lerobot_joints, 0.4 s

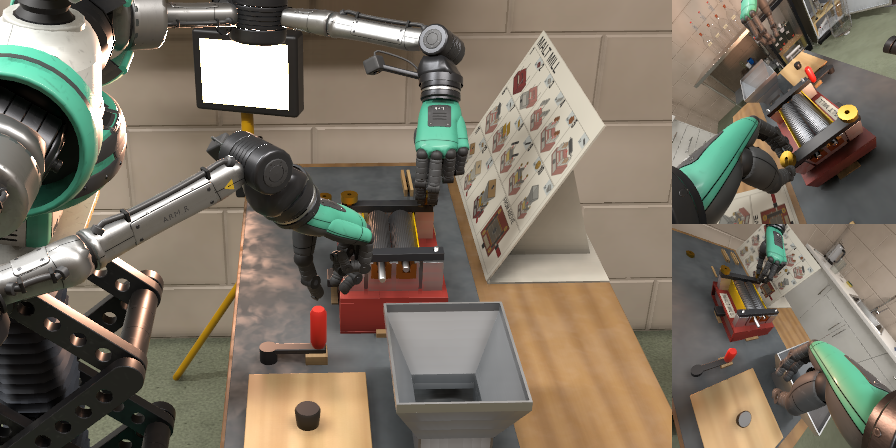R joints -25 82 42 132 88 -63 3, 415 -270 203, 0 0 -100, 82 57 0, 18, tips 15 31 124, 23 63 125, 6 64 125, -10 40 66, -21 39 60. L joints 90 31 -81 69 114 -73 -63, 572 68 146, 0 -1 -100, 10 99 -1, 17, tips 14 -30 124, 23 -62 126, 6 -61 125, -10 -43 56, -22 -42 51. Torso joints 216. Base. Camera 386 -1298 858, 3 87 -49, 100 -4 0
{"right_j1.pos": -25.1, "right_j2.pos": 82.1, "right_j3.pos": 41.7, "right_j4.pos": 132.1, "right_j5.pos": 88.3, "right_j6.pos": -62.9, "right_j7.pos": 3.0, "right_grip.pos": 19, "right_thumb_x.pos": 15.2, "right_thumb_y.pos": 30.8, "right_thumb_z.pos": 124.3, "right_index_x.pos": 23.4, "right_index_y.pos": 63.4, "right_index_z.pos": 125.0, "right_middle_x.pos": 5.7, "right_middle_y.pos": 63.7, "right_middle_z.pos": 125.0, "right_ring_x.pos": -10.1, "right_ring_y.pos": 40.2, "right_ring_z.pos": 65.9, "right_little_x.pos": -21.1, "right_little_y.pos": 38.8, "right_little_z.pos": 59.5, "left_j1.pos": 90.3, "left_j2.pos": 31.2, "left_j3.pos": -81.0, "left_j4.pos": 69.0, "left_j5.pos": 114.5, "left_j6.pos": -72.7, "left_j7.pos": -63.5, "left_grip.pos": 17, "left_thumb_x.pos": 14.2, "left_thumb_y.pos": -29.8, "left_thumb_z.pos": 123.8, "left_index_x.pos": 23.4, "left_index_y.pos": -62.1, "left_index_z.pos": 125.8, "left_middle_x.pos": 6.5, "left_middle_y.pos": -60.6, "left_middle_z.pos": 125.4, "left_ring_x.pos": -10.2, "left_ring_y.pos": -42.7, "left_ring_z.pos": 55.7, "left_little_x.pos": -21.9, "left_little_y.pos": -41.9, "left_little_z.pos": 50.9, "t1.pos": 216.1, "forward.pos": 0.0, "left.pos": 0.0, "turn_left.pos": 0.0}

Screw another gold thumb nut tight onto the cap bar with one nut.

{"right_j1.pos": -25.1, "right_j2.pos": 82.1, "right_j3.pos": 41.7, "right_j4.pos": 132.2, "right_j5.pos": 88.2, "right_j6.pos": -63.0, "right_j7.pos": 3.1, "right_grip.pos": 19, "right_thumb_x.pos": 15.2, "right_thumb_y.pos": 31.3, "right_thumb_z.pos": 124.3, "right_index_x.pos": 23.3, "right_index_y.pos": 63.3, "right_index_z.pos": 125.0, "right_middle_x.pos": 5.8, "right_middle_y.pos": 63.7, "right_middle_z.pos": 124.9, "right_ring_x.pos": -10.2, "right_ring_y.pos": 40.2, "right_ring_z.pos": 66.0, "right_little_x.pos": -21.6, "right_little_y.pos": 38.7, "right_little_z.pos": 59.9, "left_j1.pos": 92.4, "left_j2.pos": 11.7, "left_j3.pos": -79.3, "left_j4.pos": 37.8, "left_j5.pos": 115.1, "left_j6.pos": -101.3, "left_j7.pos": -105.0, "left_grip.pos": 18, "left_thumb_x.pos": 14.2, "left_thumb_y.pos": -28.7, "left_thumb_z.pos": 123.8, "left_index_x.pos": 23.4, "left_index_y.pos": -63.6, "left_index_z.pos": 125.6, "left_middle_x.pos": 6.3, "left_middle_y.pos": -61.5, "left_middle_z.pos": 125.3, "left_ring_x.pos": -10.2, "left_ring_y.pos": -42.6, "left_ring_z.pos": 55.8, "left_little_x.pos": -21.5, "left_little_y.pos": -41.9, "left_little_z.pos": 50.8, "t1.pos": 216.1, "forward.pos": 0.0, "left.pos": 0.1, "turn_left.pos": 0.0}
